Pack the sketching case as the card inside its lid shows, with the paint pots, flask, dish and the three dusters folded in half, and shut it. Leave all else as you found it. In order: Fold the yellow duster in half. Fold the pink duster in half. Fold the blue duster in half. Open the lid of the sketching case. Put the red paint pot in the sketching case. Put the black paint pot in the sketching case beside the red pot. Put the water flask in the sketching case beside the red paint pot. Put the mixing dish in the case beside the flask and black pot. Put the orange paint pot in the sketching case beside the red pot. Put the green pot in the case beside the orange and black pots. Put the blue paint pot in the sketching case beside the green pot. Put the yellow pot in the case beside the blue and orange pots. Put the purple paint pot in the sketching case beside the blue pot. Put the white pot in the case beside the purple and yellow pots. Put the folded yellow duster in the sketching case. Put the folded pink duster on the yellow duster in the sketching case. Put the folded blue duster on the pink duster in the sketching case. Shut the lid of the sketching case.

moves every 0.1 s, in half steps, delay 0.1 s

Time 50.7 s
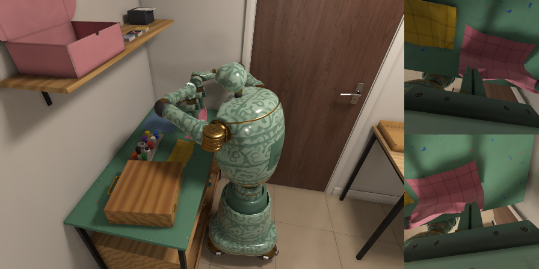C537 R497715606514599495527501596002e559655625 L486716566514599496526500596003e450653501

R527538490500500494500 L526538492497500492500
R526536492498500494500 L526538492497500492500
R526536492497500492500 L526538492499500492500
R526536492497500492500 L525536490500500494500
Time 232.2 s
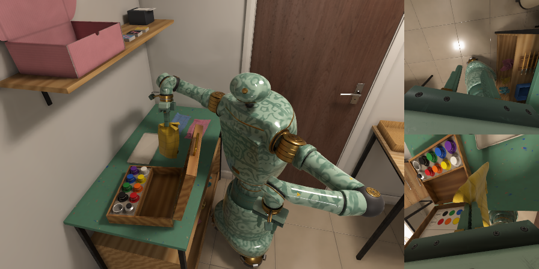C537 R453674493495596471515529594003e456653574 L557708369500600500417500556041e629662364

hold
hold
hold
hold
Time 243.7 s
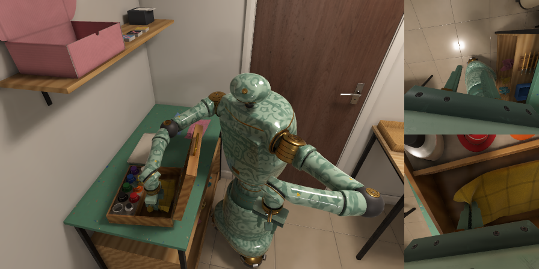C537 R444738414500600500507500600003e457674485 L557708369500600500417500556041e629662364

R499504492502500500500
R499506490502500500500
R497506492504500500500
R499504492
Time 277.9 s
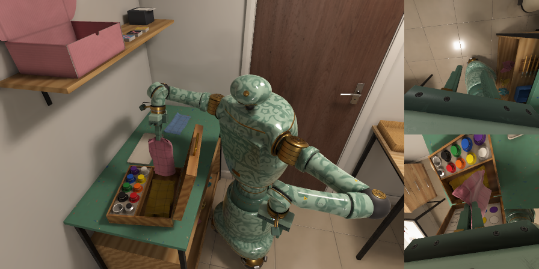C537 R448671461494595470518531593005e443650542 L561708365500600500415500553041e633662362

hold
hold
hold
hold
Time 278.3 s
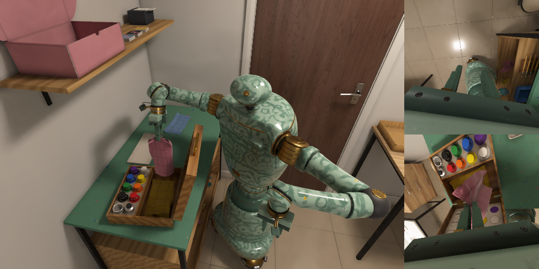C537 R448671460494595470518531593005e443650542 L561708365500600500415500553041e633662362

hold
hold
hold
hold
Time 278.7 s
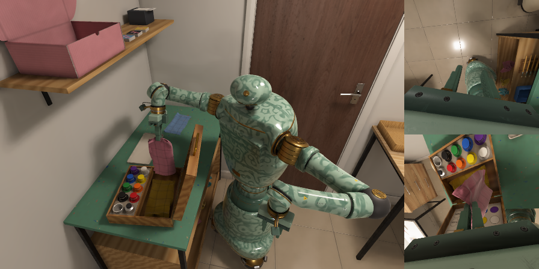C537 R448671460494595470518531593005e443650542 L561708365500600500415500553041e633662362

hold
hold
hold
hold
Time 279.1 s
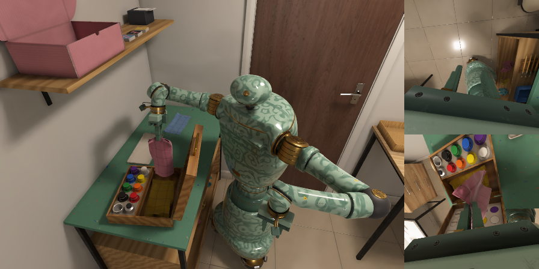C537 R448671460494595470518531593005e443650542 L561708365500600500415500553041e633662362

hold
hold
hold
hold
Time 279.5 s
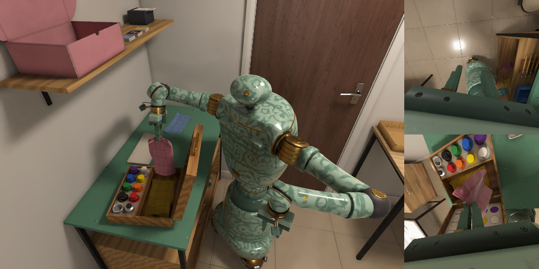C537 R448671461494595470518531593005e443650542 L561708365500600500415500553041e633662362

hold
hold
hold
hold
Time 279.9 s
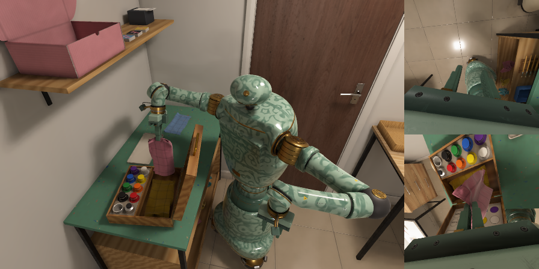C537 R448671460494595470518531593005e443650542 L561708365500600500415500553041e633662362

hold
hold
hold
hold
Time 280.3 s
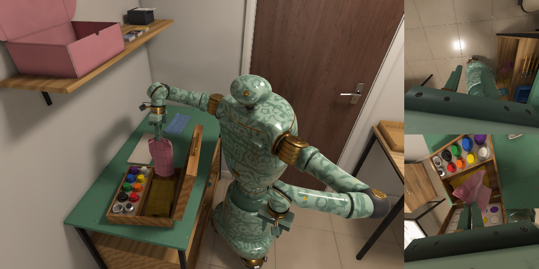C537 R448671460494595470518531593005e443650542 L561708365500600500415500553041e633662362

hold
hold
hold
hold
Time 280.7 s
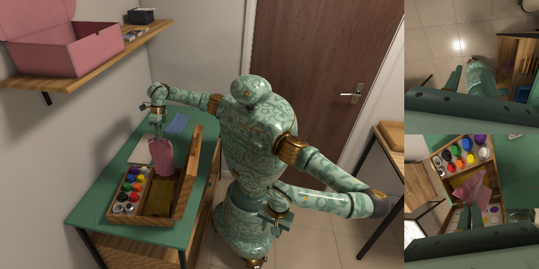C537 R448671460494595470518531593005e443650542 L561708365500600500415500553041e633662362

hold
hold
R500508502
R500518504502500500500
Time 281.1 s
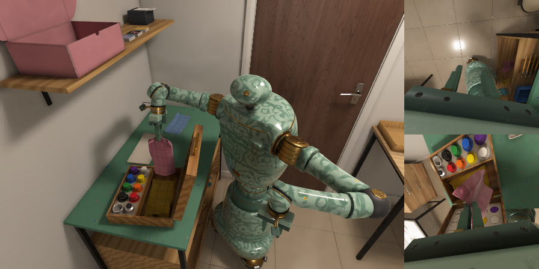C537 R448672460494595470518531593005e443650542 L561708365500600500415500553041e633662362

R502528506
R503534508502498498500
R501536508504498498500
R500536506
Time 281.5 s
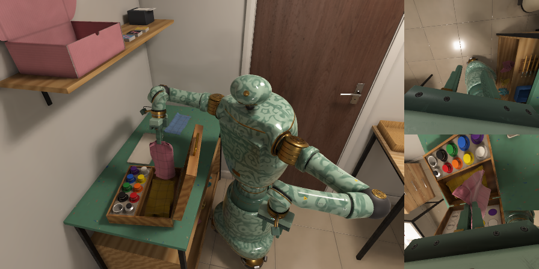C537 R448678462495596471518529594005e442653544 L561708365500600500415500553041e633662362

R500536500502500500500
R500532494502500500500
R499528486504498500500
R498524478504498500500
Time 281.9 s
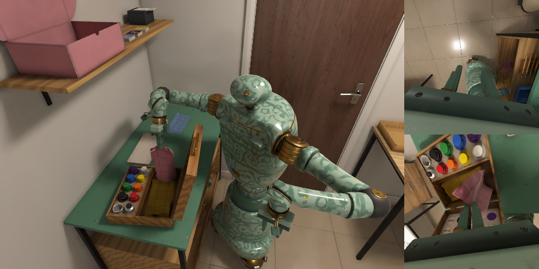C537 R448686461495596473518527595005e442657544 L561708365500600500415500553041e633662362

R498524472504498500500
R498524470504496500500
R498522470
R498522470502498500500
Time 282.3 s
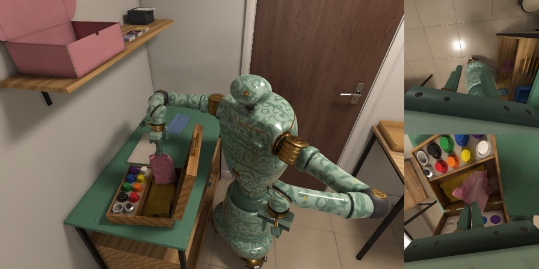C537 R447691455497597477516524596005e441658538 L561708365500600500415500553041e633662362

R498524472504498500500
R498524472
R498524472504498500500
R498526472
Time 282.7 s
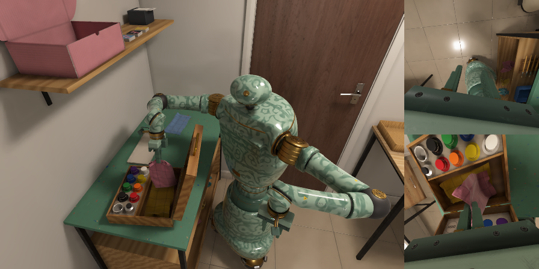C537 R447697448498598479515521597005e440660531 L561708365500600500415500553041e633662362

R498526472502498502500
R498526474504498502500
R498524474504498500500
R498524474504498500500
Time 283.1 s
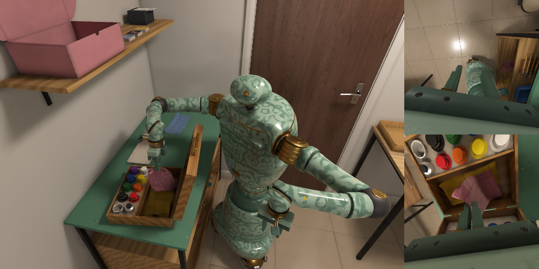C537 R446703442498598482513518597005e440662524 L561708365500600500415500553041e633662362

R496526474
R498526472502498500500
R498526472504498500500
R498526474504498500500
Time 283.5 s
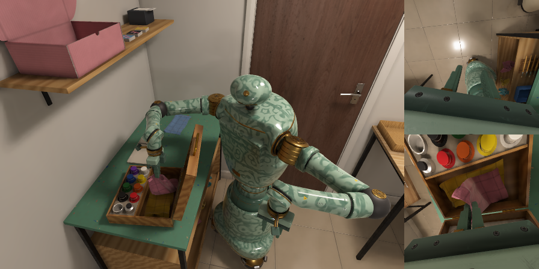C537 R445708436499599485512515598005e440664517 L561708365500600500415500553041e633662362

R498526474504498500500
R498528476
R498528476504498502500
R498528476
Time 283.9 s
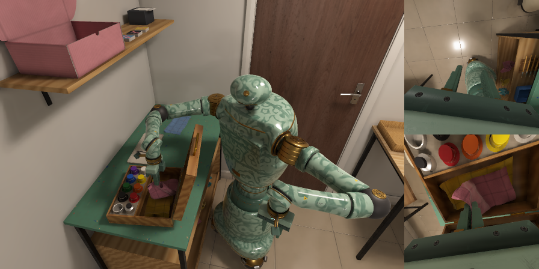C537 R445715430499599488511512599005e441666510 L561708365500600500415500553041e633662362

R498528476504498500500
R498528476504498500500
R498528476504498500500
R498528476
